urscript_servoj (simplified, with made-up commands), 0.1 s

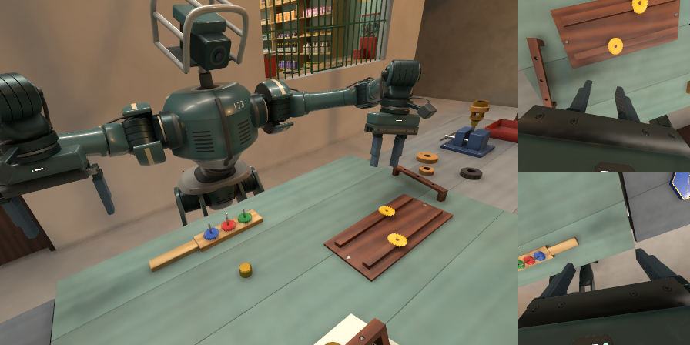R joints 121 75 -91 111 -71 113 -140, 358 -360 166, 1 0 -100, 0 -100 0, 110. L joints 90 71 -69 106 -78 98 19, 430 322 106, 11 -21 -97, -34 -93 16, 42. Torso joints 261. Base. Camera 833 -189 415, -82 33 -47, 42 90 -10
right: servoj([2.1104, 1.3038, -1.5881, 1.9422, -1.2423, 1.9754, -2.4368])
right: rq_move(0)
left: servoj([1.5733, 1.2374, -1.2093, 1.8546, -1.3642, 1.7043, 0.3275])
left: rq_move(157)
set_torso([0.261])
set_base([0.000, 0.000, 0.0000])

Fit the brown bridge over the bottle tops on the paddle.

right: servoj([2.1112, 1.3026, -1.5879, 1.9415, -1.2418, 1.9766, -2.4363])
left: servoj([1.6005, 1.2379, -1.2506, 1.6892, -1.4653, 1.8281, 0.2577])
